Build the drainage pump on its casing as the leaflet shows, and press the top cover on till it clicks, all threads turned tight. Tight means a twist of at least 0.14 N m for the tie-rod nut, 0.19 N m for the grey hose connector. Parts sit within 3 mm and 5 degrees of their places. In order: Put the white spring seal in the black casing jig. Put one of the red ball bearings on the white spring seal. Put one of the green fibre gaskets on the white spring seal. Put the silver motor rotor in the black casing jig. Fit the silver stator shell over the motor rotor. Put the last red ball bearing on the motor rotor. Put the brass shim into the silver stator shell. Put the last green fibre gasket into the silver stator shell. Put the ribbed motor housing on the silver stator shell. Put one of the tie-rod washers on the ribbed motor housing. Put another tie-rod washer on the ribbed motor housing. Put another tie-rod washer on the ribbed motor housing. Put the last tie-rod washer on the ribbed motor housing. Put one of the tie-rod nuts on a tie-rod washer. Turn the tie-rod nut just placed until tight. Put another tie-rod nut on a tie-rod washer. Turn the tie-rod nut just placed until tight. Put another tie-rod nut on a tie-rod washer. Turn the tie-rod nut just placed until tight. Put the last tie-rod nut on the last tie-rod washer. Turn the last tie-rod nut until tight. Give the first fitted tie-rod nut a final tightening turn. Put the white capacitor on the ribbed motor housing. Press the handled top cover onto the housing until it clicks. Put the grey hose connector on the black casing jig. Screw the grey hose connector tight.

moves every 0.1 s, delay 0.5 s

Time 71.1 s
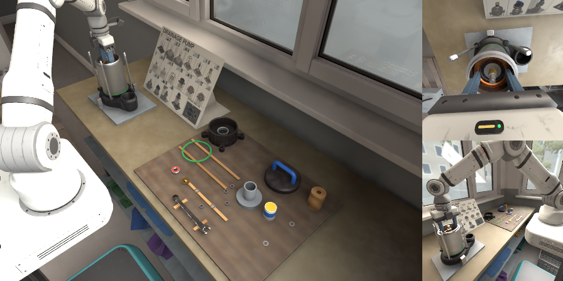C543 R393658534500600500567500425056e395557450

R501465498
R505469492
R511479482
R522492468
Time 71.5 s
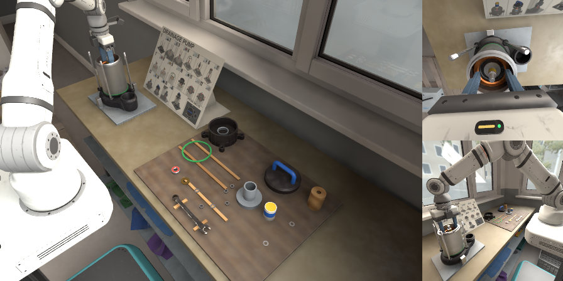C543 R393654533500600500567500425056e395556449

R530502456
R535510449
R535515448
R535519448
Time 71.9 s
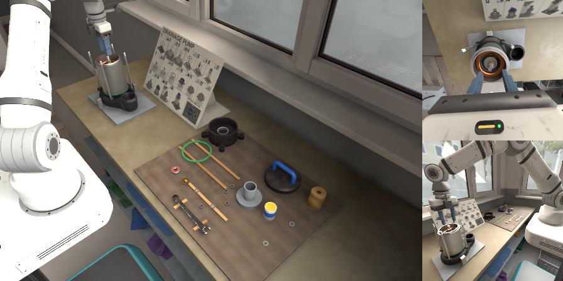C543 R396642530500600500567500425042e396549443

R536521448
R536522448
R535523449500500499500
R534524449
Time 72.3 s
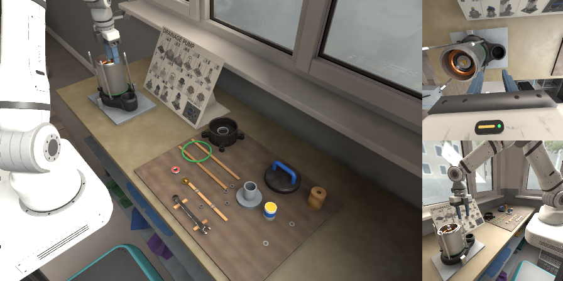C543 R408645512499600500567501425042e400541433

R534524449
R535525450
R535526450
R534527450499500499500
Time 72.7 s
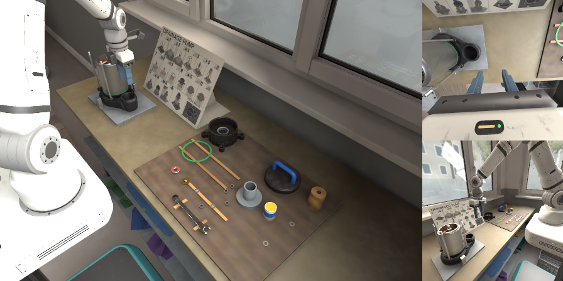C543 R425655487499600501567501426042e408533420

R534527450
R535527450
R535528450
R534529451
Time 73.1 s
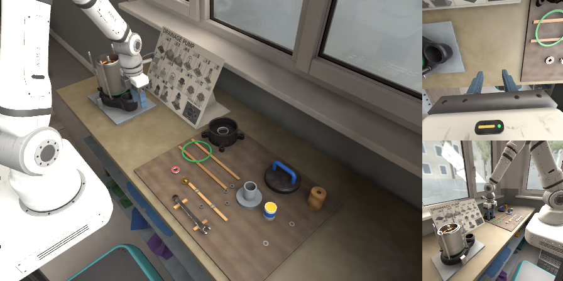C543 R437665467499600501567501426042e414532416

R533529453
R529526459
R524522466
R516516477
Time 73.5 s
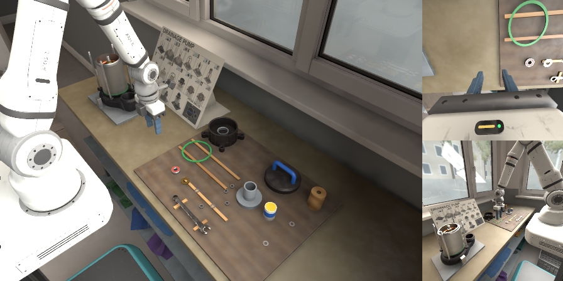C543 R452676446499600500567501426042e425533413

R510511487
R505505495
hold
R500500500
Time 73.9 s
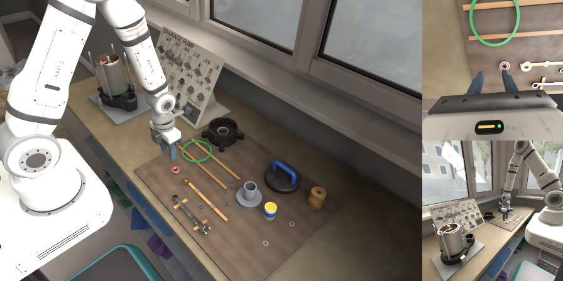C543 R464688427499600501567501426042e442539410

hold
R500501500
R500505500
R501510501
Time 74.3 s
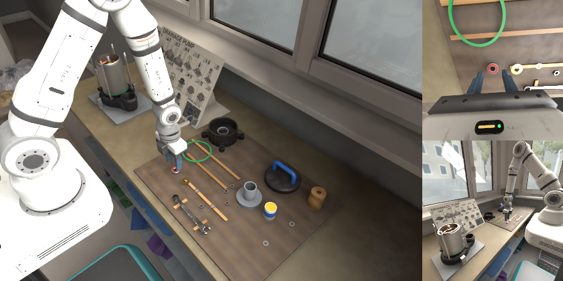C543 R468692421500600500567501426042e449543408

R501514501
R501514501
R500511500
R500507500
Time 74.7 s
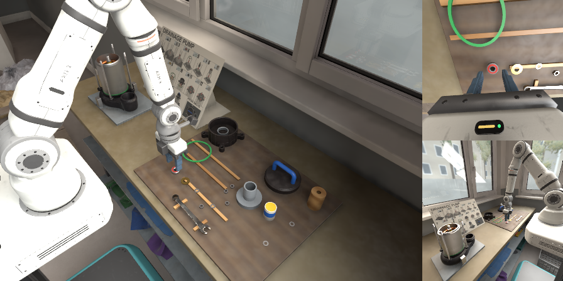C543 R468693421500600500567500426042e450544408

R499504500
hold
hold
R500499499500500500480
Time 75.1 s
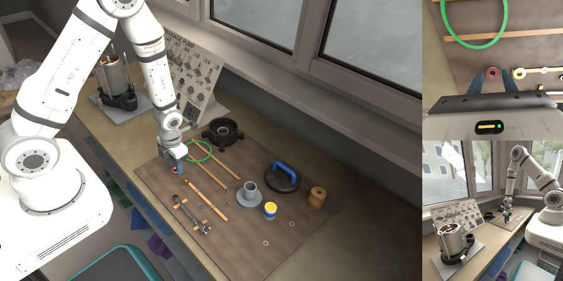C543 R468699422500600500567500426042e454548411

hold
hold
R500500500
hold
hold
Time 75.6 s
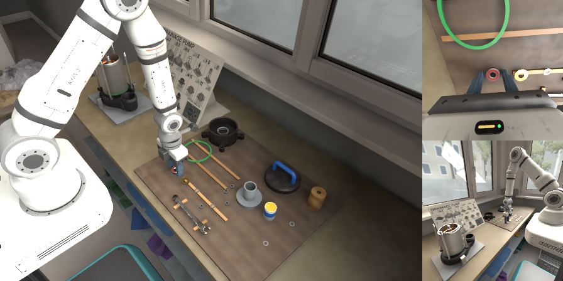C543 R468700422500600500567500426042e454549412

hold
hold
R499491501
R497481504
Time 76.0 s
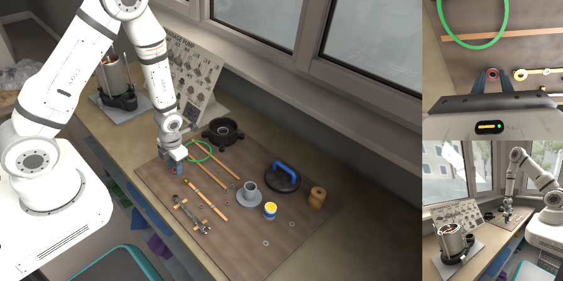C543 R468700422500600500567500426031e454549412

R489469516
R480461530
R472460542
R467463548
R465467551
R463469553
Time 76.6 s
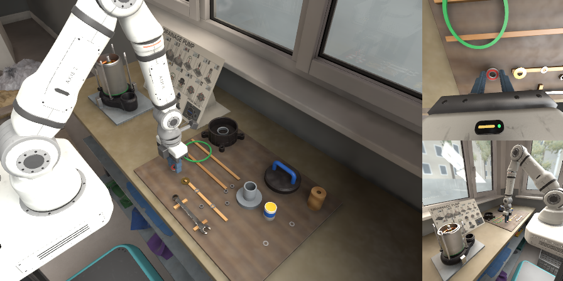C543 R467694423500600500567500425031e447543410

R463471554
R463472554
R463474555
R462475556
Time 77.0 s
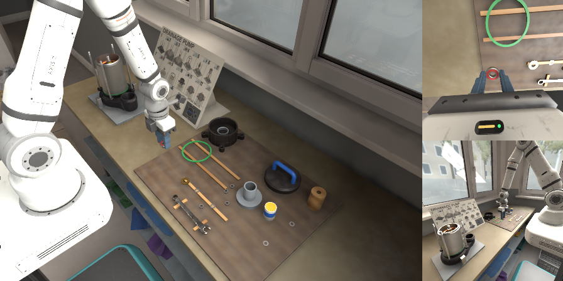C543 R457679439501600500567499426031e432535411

R462476556
R462477556
R462478556
R462479556
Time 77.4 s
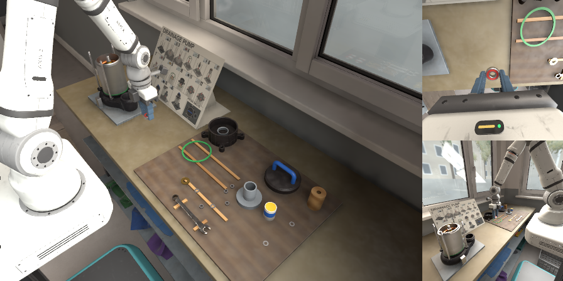C543 R442667461501600499567499425031e417531414

R462480556
R462481556501500501500
R463482556
R464484554
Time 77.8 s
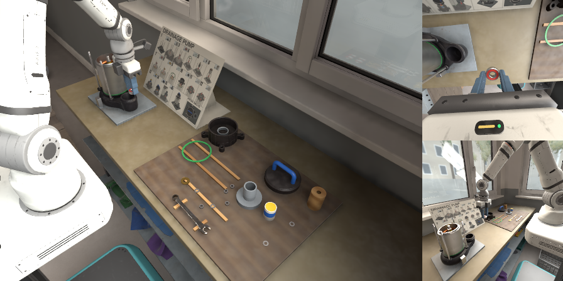C543 R426656485501600499567499425031e408533420

R468488546
R475493537
R483497526
R489501516
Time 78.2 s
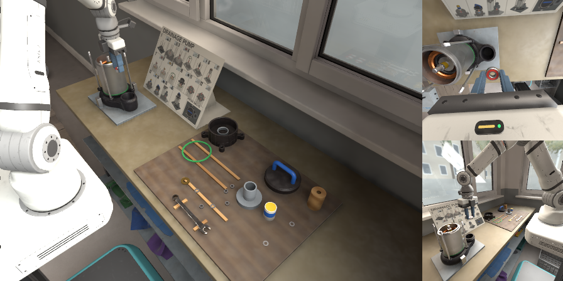C543 R410647509501600500567499425031e402539431

R494504508
R498506502
hold
hold
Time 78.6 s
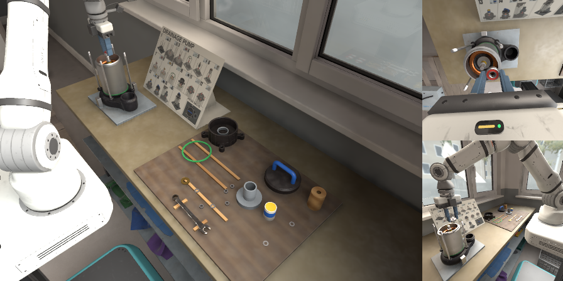C543 R396642530501600500567499425031e396549443

hold
hold
R501505500
R501511499
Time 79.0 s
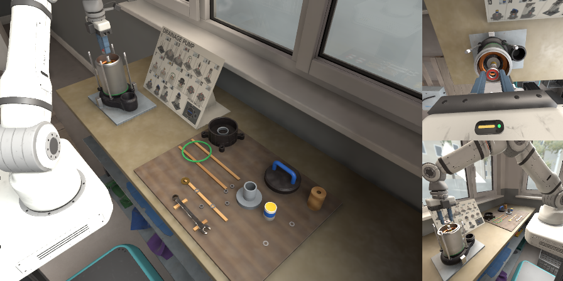C543 R393644534500600500567500425031e394553446

R500512499
R500509499
R500505499
hold
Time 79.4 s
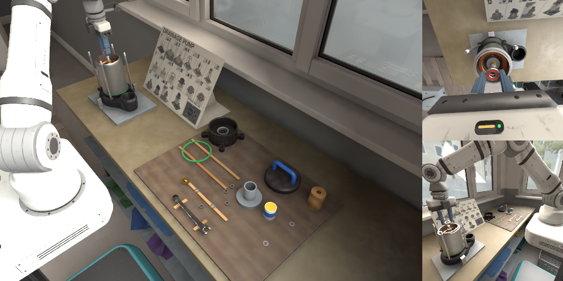C543 R393644534500600500567500425031e394553446

R500504500
hold
hold
R500502500
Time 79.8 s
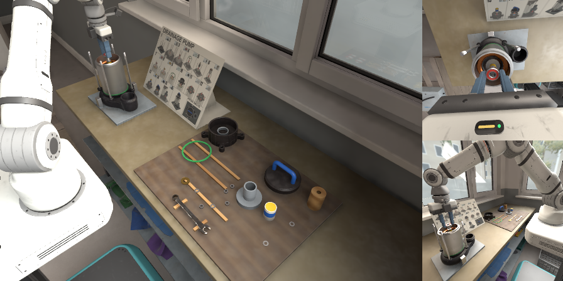C543 R393648534500600501567500425031e395554447

R500500500499500500510
R500500499499500500507
hold
hold
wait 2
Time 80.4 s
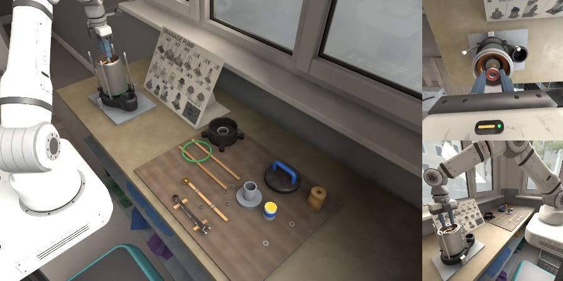C543 R393648534500600500567500425031e395554447

R500495501
R501491501500500500480
R501493500
hold
hold
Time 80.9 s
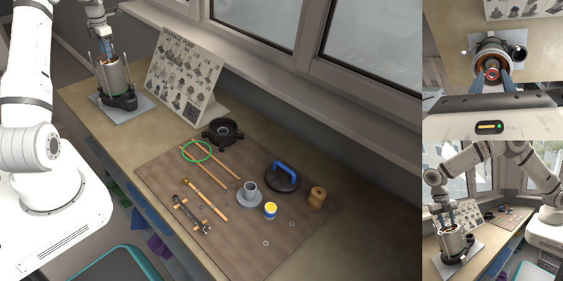C543 R394648534500600500567500425038e395554447

hold
hold
hold
R500504500
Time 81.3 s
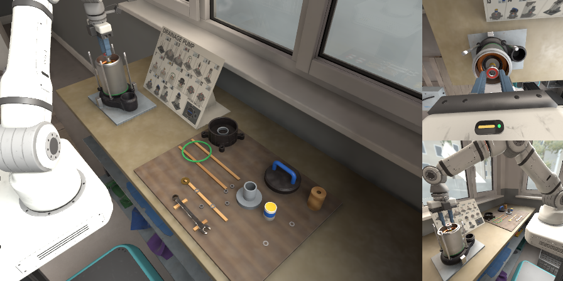C543 R394645534500600500567499425021e395554447

R500508500
R500511500
R500514500
R500517500
R500521500
R500524500
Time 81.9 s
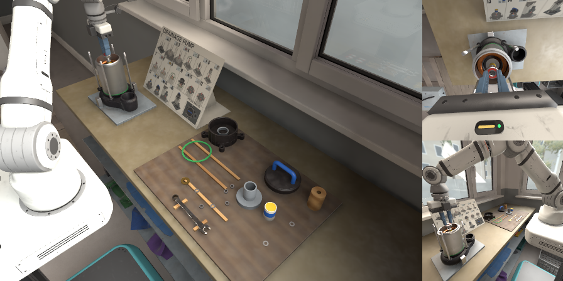C543 R394646534500600500567500425018e395554447

R500525500
R500522499
hold
hold
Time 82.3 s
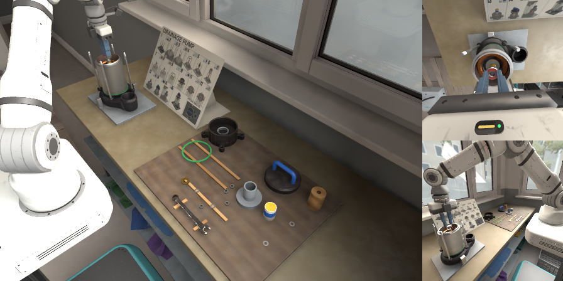C543 R394648534500600501567501425018e395554448

hold
R500509500
R500499500
R500485500
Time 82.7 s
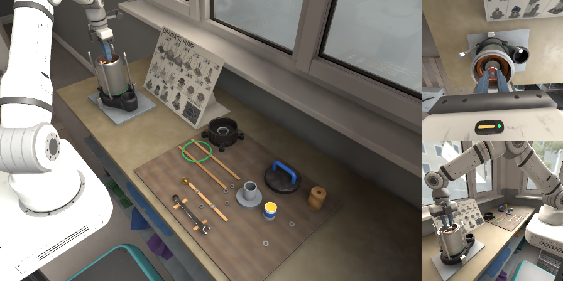C543 R394651534500600501567501425018e395555448

R500473498500500500522
R504476492
R510489485
R520502472
R529509459
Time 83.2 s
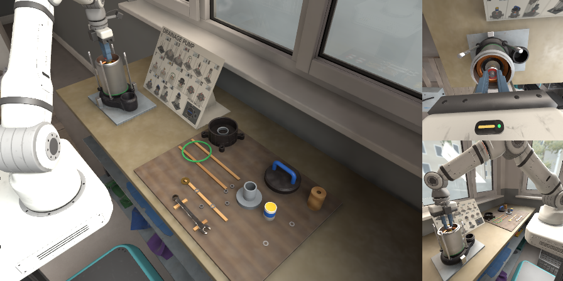C543 R394650534500600500567500425018e395555448

R534514450
R536517448
R536519447
R536519447500501500500
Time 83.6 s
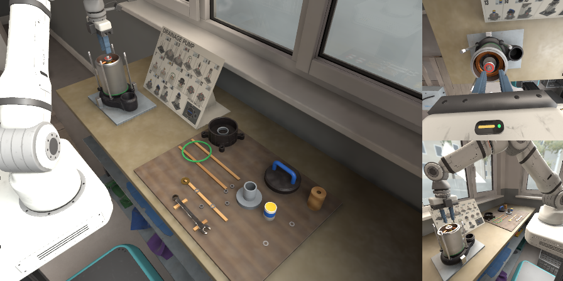C543 R396642531500600500567500425032e396550444

R536520447
R536521448
R536521448
R536521448
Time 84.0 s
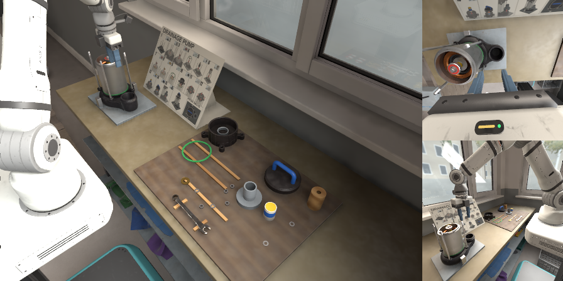C543 R409648511500600500567500425040e402540432

R536521448
R536522448499501499500
R536522449
R536522448
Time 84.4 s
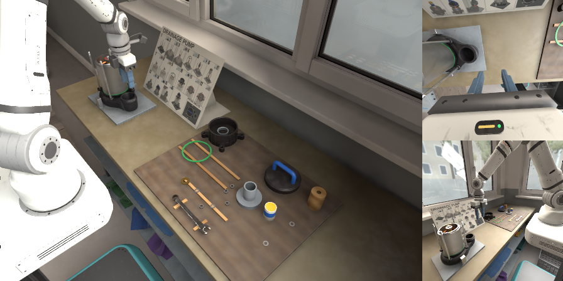C543 R425656488499600501566501425040e408534422

R537522448
R537522448
R536523448
R536524448
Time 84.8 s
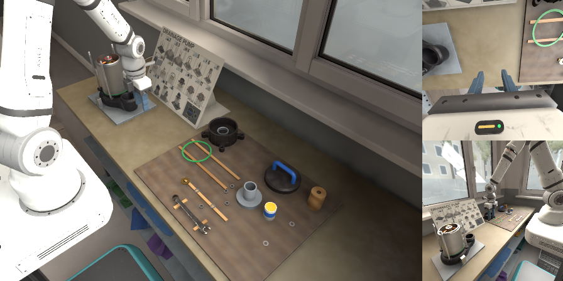C543 R440666465499600500566501425040e416532415

R537524449499501499500
R536523450
R531521456
R526519464
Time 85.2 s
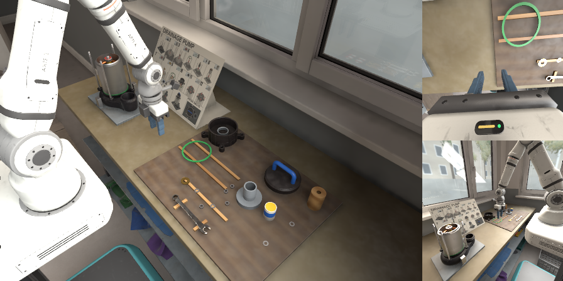C543 R455675443499600500565501424040e428533410

R518514476
R512509486
R505504494
hold
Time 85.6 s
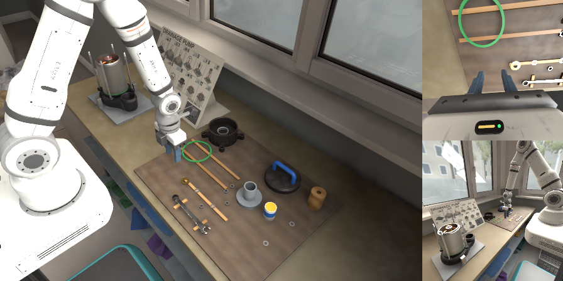C543 R471686418499600500565501424040e448540402

hold
R500506501
R500512501
R500515501
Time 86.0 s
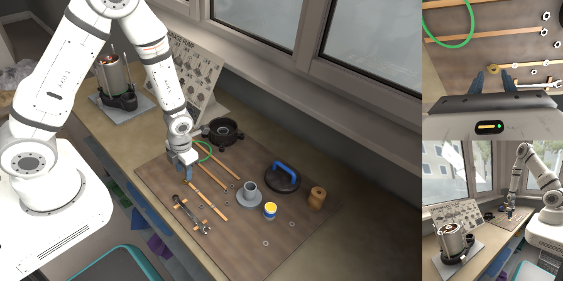C543 R478692409500600500565500424040e455543398

R500514500
R500511500
R500507500
R500503500
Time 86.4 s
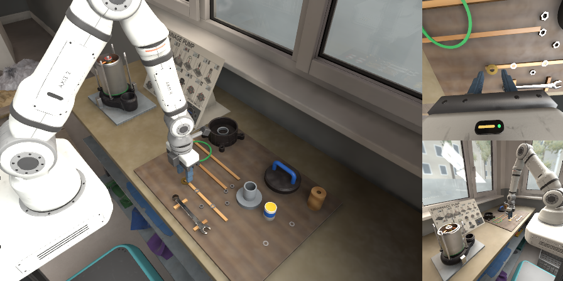C543 R478693409500600500565500424040e455544399

hold
hold
R500501500
R500500500
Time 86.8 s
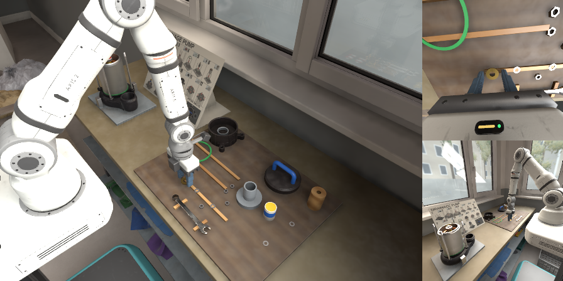C543 R478699409500600500565500424040e460549401

R500499500500500500486
hold
hold
hold
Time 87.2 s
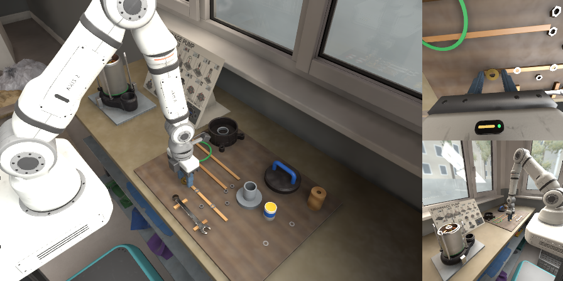C543 R478699409500600500565500424040e460549401

R500500500
hold
hold
R500492500
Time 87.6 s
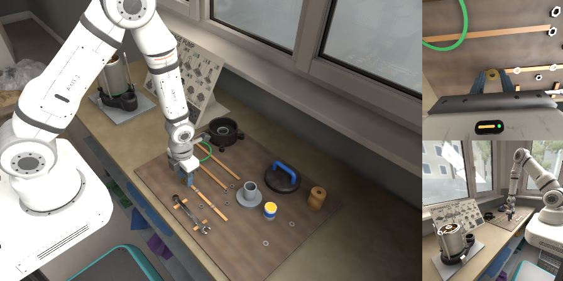C543 R478699409500600500565500424030e460549401

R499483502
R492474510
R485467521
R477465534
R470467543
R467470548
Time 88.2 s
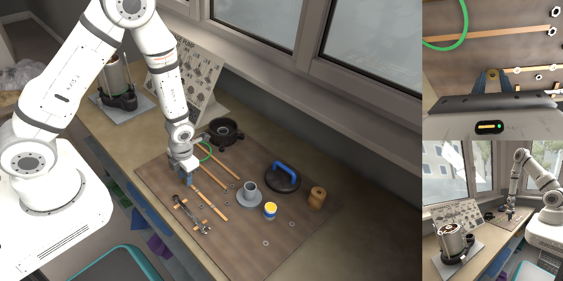C543 R478696409500600500565500424029e457546400

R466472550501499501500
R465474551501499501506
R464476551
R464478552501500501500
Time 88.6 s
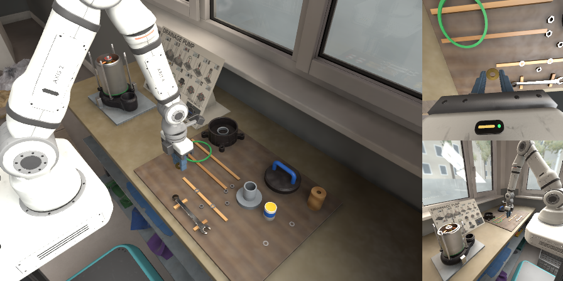C543 R471683420501600499565499424030e440536403

R464479553
R465479553
R464480553
R464481553
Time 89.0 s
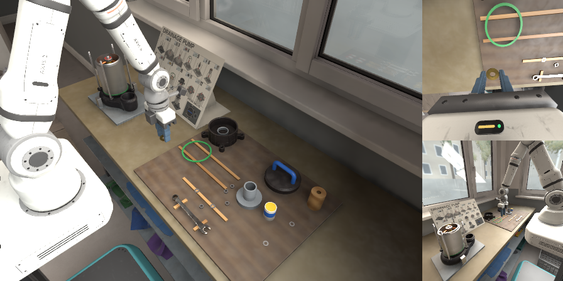C543 R458672438501600499565499424029e428531406

R464482553
R464483553500499501500
R464484554
R464484554
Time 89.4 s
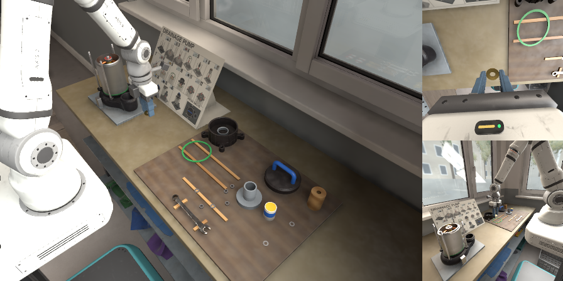C543 R443663461501600500565499424029e416530411

R464484553
R464485553
R464486553
R465488551501499501500
